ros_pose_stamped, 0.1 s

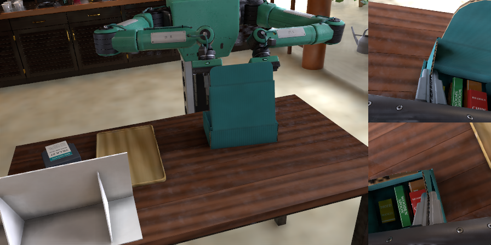R 600 -106 205, 44 -6 -89, -17 -98 -2, 2. L 615 125 198, 72 -3 -69, -3 -100 1, 2. Base. Camera 1793 -384 749, -87 13 -48, 18 98 -7
right_pose: {position: {x: 0.6002, y: -0.1061, z: 0.2049}, orientation: {x: 0.970, y: -0.086, z: 0.229, w: 0.010}}
right_gripper: {position: 0.0018}
left_pose: {position: {x: 0.6148, y: 0.1254, z: 0.1976}, orientation: {x: 0.919, y: -0.010, z: 0.394, w: 0.012}}
left_gripper: {position: 0.0018}
base: {forward: 0.0000, left: 0.0000, turn_left: 0.000}

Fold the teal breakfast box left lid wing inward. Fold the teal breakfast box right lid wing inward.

right_pose: {position: {x: 0.5746, y: -0.1026, z: 0.1850}, orientation: {x: 0.941, y: -0.099, z: 0.325, w: 0.007}}
right_gripper: {position: 0.0004}
left_pose: {position: {x: 0.5910, y: 0.1262, z: 0.1761}, orientation: {x: 0.877, y: 0.007, z: 0.480, w: 0.020}}
left_gripper: {position: 0.0000}
base: {forward: -0.0001, left: -0.0001, turn_left: 0.000}
